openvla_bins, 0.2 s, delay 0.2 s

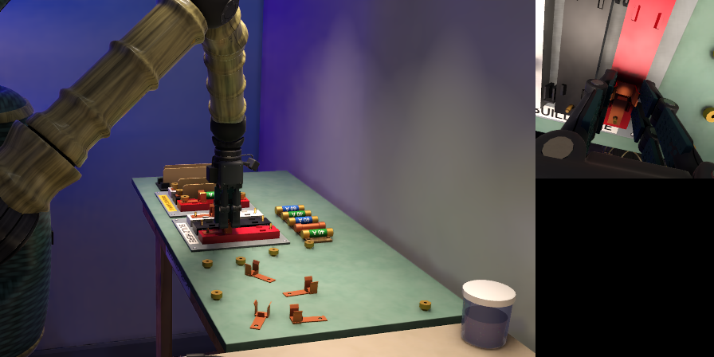R -98 95 1796, -3 97 26, 32 25 -91, 30. Base. Camera 621, 3 -97 -26

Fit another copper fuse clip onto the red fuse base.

128 128 128 128 128 128 103 128 128 128
